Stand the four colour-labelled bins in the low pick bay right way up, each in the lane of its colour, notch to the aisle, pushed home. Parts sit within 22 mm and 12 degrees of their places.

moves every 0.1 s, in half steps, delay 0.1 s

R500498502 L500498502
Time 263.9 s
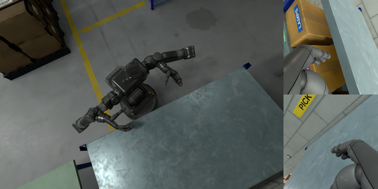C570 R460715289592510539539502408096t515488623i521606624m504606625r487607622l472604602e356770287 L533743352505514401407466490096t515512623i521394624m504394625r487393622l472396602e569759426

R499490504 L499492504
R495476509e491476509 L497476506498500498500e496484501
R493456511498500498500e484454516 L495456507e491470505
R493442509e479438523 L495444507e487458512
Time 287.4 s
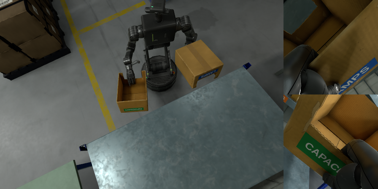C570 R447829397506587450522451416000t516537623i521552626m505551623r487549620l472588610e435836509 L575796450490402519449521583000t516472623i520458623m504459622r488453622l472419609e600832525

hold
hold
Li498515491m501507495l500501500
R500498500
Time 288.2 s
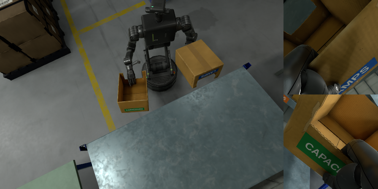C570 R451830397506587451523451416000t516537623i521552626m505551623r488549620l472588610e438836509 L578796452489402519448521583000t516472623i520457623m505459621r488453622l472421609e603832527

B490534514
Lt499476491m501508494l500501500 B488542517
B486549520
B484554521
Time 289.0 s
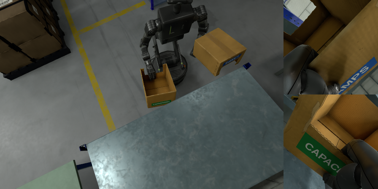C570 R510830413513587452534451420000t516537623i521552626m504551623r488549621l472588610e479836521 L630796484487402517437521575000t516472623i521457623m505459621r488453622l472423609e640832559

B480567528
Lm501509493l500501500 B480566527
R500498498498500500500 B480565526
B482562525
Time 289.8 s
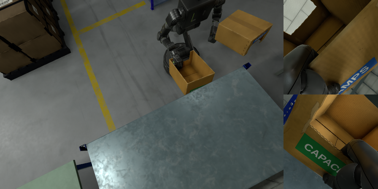C570 R568829437518587454545451426000t515537624i522551626m504551623r488550621l472588610e525836541 L677796524485402515427521565000t516472623i521457623m505460621r488453622l472424609e679832602

B491532513
Li498512493m501510492l500502500 B493523510
B496515506
hold
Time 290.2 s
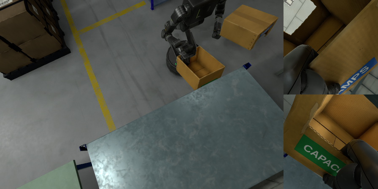C570 R581829444520587454547451427000t515537624i522551626m504551623r488551621l472588610e534836546 L687796534484402515425521563000t516472623i521457623m505460621r488453622l472426609e687832612

Li498511494m501511492l500502500
hold
hold
Li498511495l500502500
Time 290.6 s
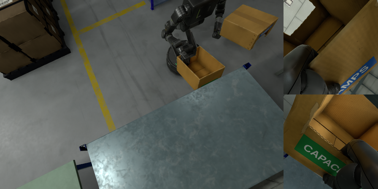C570 R581830443520587454547451427000t515537624i522551626m504551623r488551621l472588610e534836546 L686796533484402515426521563000t516472623i521457623m505460621r488453622l472428609e687832612

hold
L502498500
Lt499477492i498512494m501511491l501502500
hold
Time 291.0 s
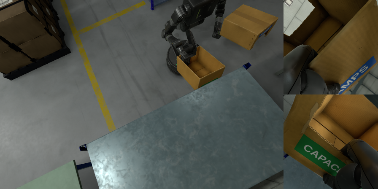C570 R581830443520587454547451427000t515537624i522551626m504551623r488551621l472588610e535836546 L686796533484402515426521563000t516472623i521457623m505460621r488453622l472430609e687832612

hold
R504494487504500501500 L512504497501500506500i498511494l500502500
R509488473508500503500 L524508495502502514500
R518480449515498506500 L539514491501504524500
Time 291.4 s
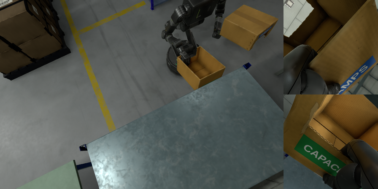C570 R582829441519589458548454425000t515537624i522551626m504551623r488551621l472588610e535837540 L689797533489402514425517564000t516472623i521457623m505460621r488453622l473432609e686832612

R525476430519498508500 L553518489500504534500i498510495m501512491l500502500
R532474419519500506500 L567526485502506546500
R535474413515500504500 L577532486501506554500
R540476414508500503500e540480388 L579540488499506557500i498511494l500502499
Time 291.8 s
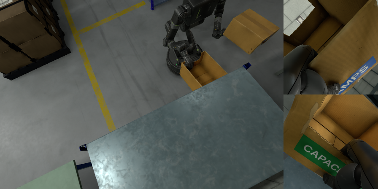C570 R588825426515594471551467420000t515537624i522551626m504551623r488550621l472588610e539835511 L703803530521403512426492566000t516472623i521456623m505460621r488453622l473434609e683833613

R540478418504500503500e544478406 L573548491499506557500
R542482418502500502500 L563552492499506555500
R542484414 L556554495497504555500
R543488412500500500500 L550558498495504555500t498477491i498510495m502513489
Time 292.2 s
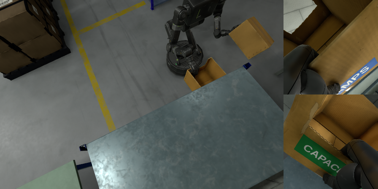C570 R597821406512596475551473419000t515537624i522551626m504551623r488550621l472588610e548830492 L720816528562422512439462569000t516472623i521457623m505460621r488453622l472435609e679834613

R545492410 L544562500493502557500
R545494412 L536564501491502558500
R545498414 L531566504491500556500e486500504
R544500420498500496500 L521564505489500554500
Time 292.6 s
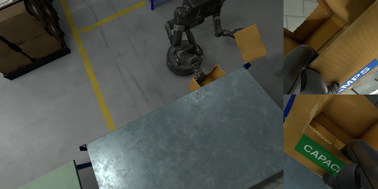C570 R605821389512596476552474418000t515537624i522551626m504551623r488550621l472588610e557821479 L728830529586450514457445572000t516472623i521457623m505459621r488453622l472435609e675834614

R545504424499500496500 L513560506484498552500
R542512434501500494500 L507556507482496553500
R537518445501500494500 L501554508479496553500
R532522452503500496500 L497550508477496553500
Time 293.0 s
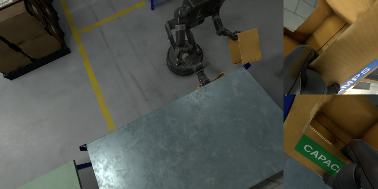C570 R614824375514597480551476418000t515537624i522551626m504551623r488550621l472588610e566812470 L730844530597489520478441578000t516472623i521457623m505459621r488453622l472435609e671835614

R527522456504500498500 L491544505472494552500
R520520463504500499500 L488534502470492550500
R518516469 L486526498470492548500
R517514472t501528486i497478489m501492495 L483518496467492544500e499498506
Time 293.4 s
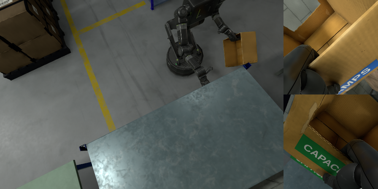C570 R619827366514598483551478417000t515537624i522552626m504551623r488550621l472588610e572803464 L728854531593529523494452588000t516473623i521457623m505459621r488453622l472435609e669835615

R515514472 L483512490465492543500t499477492i498508496m502513490e499498508
R513514472 L486500486463492541500
R513514474502500500500 L486492482461490541500
R510514483 L485484478459488542500i498509495
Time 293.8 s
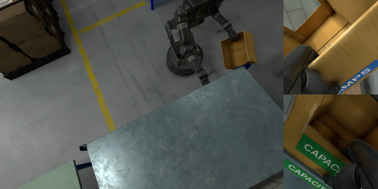C570 R621827360515597483551478417000t515537623i521551626m505551622r488550621l472588610e576795460 L724857528577561516499475597000t516473623i521457623m505460621r488453622l472435609e668835616

R507514491 L487476475457490542500
L491466475456490538500
R502514500 L495460474456490534500t499476492i498507497
L498452472454490534500
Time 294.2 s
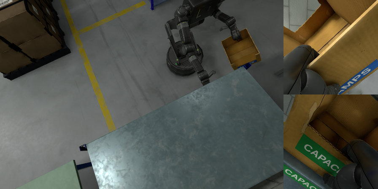C570 R622827359515598483551478417000t515537623i521551626m505551622r488549621l472588610e577792459 L721851522556583499494505600000t516473623i522458623m505460620r488453622l472435609e668835615

L500444472454490536500
L504434471452490534500i498509495
L509430473452490532500
L509434477457490530500
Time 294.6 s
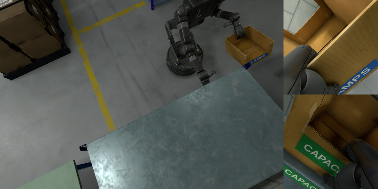C570 R622827359515598483551478417000t515537623i521551626m505551622r488549621l472588610e577792459 L721837515532590470480537591000t516473623i521458622m505461620r488453622l472435609e670835614

L508444481465492525500t499475491i498508496
L504458485474496517500
L503472490483498510500e504498501
L501486496490498503500e503498506
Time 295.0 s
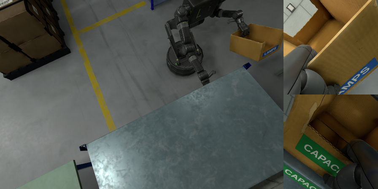C570 R622827359515598483551478417000t515537623i521551626m505551622r488549621l472588610e577792459 L721830512523588458473548583000t516474623i522458623m505461620r488453622l472435609e671836612

L502494498e499498504
Rm499493496r500498499
hold
hold
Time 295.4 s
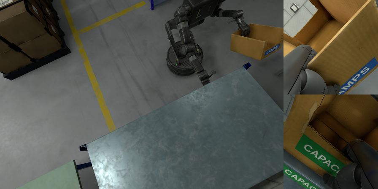C570 R622827359515598483551478417000t515537623i521551626m503550622r488549621l472588610e577792459 L722830512523587456472549583000t516474623i522458623m505461620r488453622l472435609e671836612

hold
R502516498502500502500t501515495i499489496m501497499r500499500
Rt501500500i500499500m501500500r501500500
R502516498t500499500i500501500m500501500r500501500
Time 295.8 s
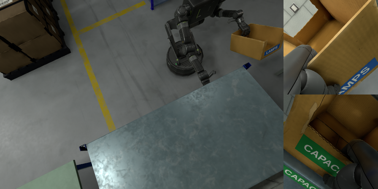C570 R622827359514598484551479416002t516535624i521552626m504551622r488550621l472588610e578791459 L722830512523587456472549583000t516474623i522458623m505461620r488453622l472435609e671836612

R502516498t500499500i500502500m500502500r500502500l500502499
R502508498t500500499i500504500m499503500r499503500l500503499 L494498497502506498500
R502506500t500500499i500505500m500503500r500504500l500504499 L486498498504512498500
R500496502498500498500t500494499i500517500m500510501r499514501l501506498 L473500493508522497500
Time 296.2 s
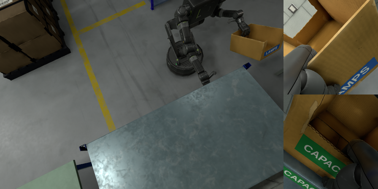C570 R623828358514598484551479416006t515531624i521550625m503553622r488552621l472590609e578789458 L721830511522588457475547585000t516474623i522458623m505461620r488453622l472435609e673835613

R500482502t500487500i501528497m500516502r499515501l500509496 L463502491514530496500
R498456502496500497500t500479500i500532498m500520503r499523501l499512494 L452502488517540494500
R498434502493500495500i500520499m501518502r500515500l500510495 L446504489519546494500
R495426507491500495500t500492500i500508501m501513501 L442504487521548493500
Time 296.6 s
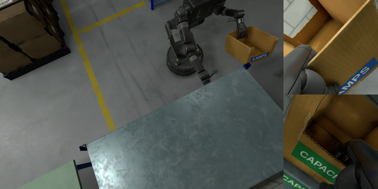C570 R623818358517597480550475417054t515511624i521582625m504576625r487576622l472601604e577791459 L710832509513593466505534594000t516474623i522458623m505461620r488453622l472435609e687831615

R492422513489500493500t500500501i500500501r501507499 L440504487521550493500e581476474
R482428531487500494500 L442504485521550493500e574480462
R470436550487500492500t500502500r500504500l500501499 L444506485519550494500
R457448574485496490500i500499500 L451506482517550494500
